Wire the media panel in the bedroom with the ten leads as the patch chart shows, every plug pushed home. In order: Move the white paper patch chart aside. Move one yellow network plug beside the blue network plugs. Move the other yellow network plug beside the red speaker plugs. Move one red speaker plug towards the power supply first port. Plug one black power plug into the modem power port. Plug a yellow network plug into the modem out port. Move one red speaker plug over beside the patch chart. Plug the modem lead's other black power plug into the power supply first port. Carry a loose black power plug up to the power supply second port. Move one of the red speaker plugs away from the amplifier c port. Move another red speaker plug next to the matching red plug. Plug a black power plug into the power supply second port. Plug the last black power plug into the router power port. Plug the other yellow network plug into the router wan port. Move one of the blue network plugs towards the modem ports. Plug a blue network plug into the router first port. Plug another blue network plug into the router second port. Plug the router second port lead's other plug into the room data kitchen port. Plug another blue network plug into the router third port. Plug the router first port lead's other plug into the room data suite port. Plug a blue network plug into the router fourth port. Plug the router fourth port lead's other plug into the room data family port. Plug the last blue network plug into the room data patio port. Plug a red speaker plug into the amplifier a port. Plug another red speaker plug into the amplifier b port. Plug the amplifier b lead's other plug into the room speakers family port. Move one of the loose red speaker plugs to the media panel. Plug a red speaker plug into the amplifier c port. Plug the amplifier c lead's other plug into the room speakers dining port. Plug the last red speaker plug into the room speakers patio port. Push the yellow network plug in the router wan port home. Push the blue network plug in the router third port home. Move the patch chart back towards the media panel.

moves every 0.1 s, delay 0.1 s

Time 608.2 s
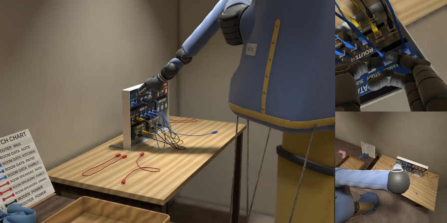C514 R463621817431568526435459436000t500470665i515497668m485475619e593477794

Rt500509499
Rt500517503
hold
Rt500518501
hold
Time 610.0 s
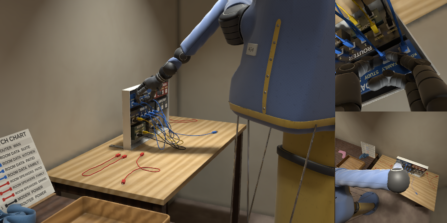C514 R461620818432568526435460436000t500470673i515497668m485475619e590478795

R495501500
R497501500
R499501499
R500501499
hold
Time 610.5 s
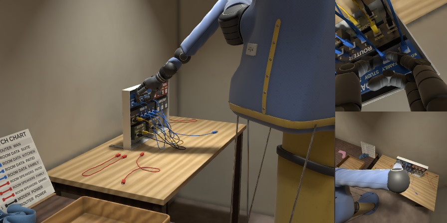C514 R461620818432568526435460436000t500470673i515497668m485475619e591477795

hold
Rt500499500i500516509
Rt500499500i500522510
Rt500500499i500525510
Rt500501500i500518507
Rt500501500i500512506
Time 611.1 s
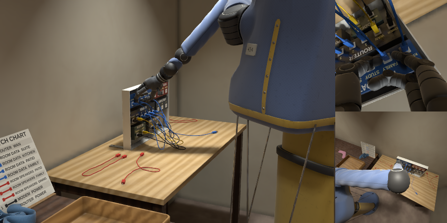C514 R461621819431568526435459436001t500469673i515511675m485475619e591478795

Ri500507505
Ri500505505
Ri500504504
Ri500505504
Ri500507504
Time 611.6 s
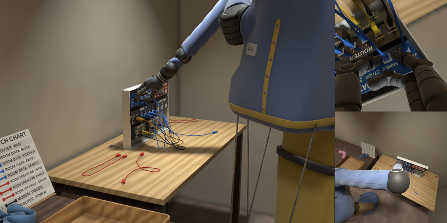C514 R462620818431568526436459435001t500469673i515510679m485475619e592477794

Ri500508503
Ri500510502
R499501498i500512501
R511500493i500513501
R525498486i500512501e521497496
R543492479i500501500
R554486474i500492499
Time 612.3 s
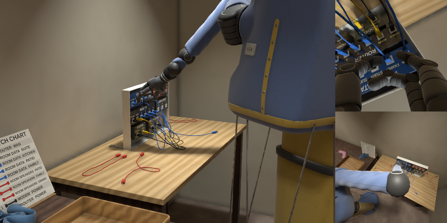C514 R468620815431568526435459436006t500470673i515521679m485475619e596476793

R560485475500502501500i500490499
R559489481500505500500i500493499e538481481
R556503499499512500500i500498500e503474489
R551516517497520499500e465470499
R543525532497525499500e464486506
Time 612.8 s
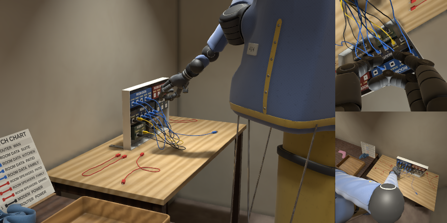C514 R502617810436568536425458448001t500470673i515512678m485475619e609462785

R539528539498528499500
R540529542498529500500
R542527541498529500500
R540527541498529499500
R538528541498529499500
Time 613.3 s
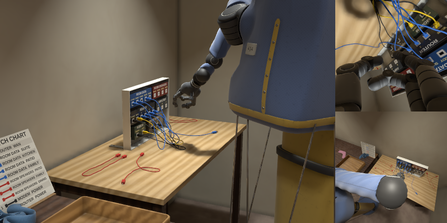C514 R521630830458571557411456488001t500470673i515513678m485475619e605466788

R536528542498529500500e491523510
R536528543498529500500e495527510
R538527544497530500500
R538527543498530500500
R538527543498529500500
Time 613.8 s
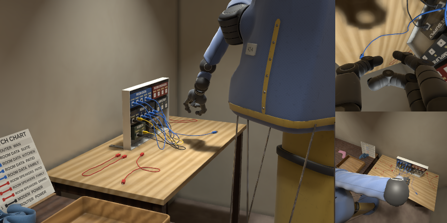C514 R545647855492574567419456539001t500470673i515513678m485475619e604482793

R537526544498529501500
R538526545498530501500
R537527544499530501500
R536529543499529501500
R533531540499527501500
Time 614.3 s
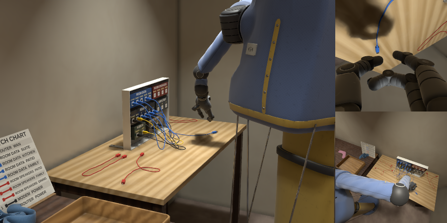C514 R565662877522577560451456575001t500470673i515513678m485475619e603504797

R525533529499520501500
R514532516500512500500
R506525507e495540500
R501517502501502500500e505535497
R501509500e505525497
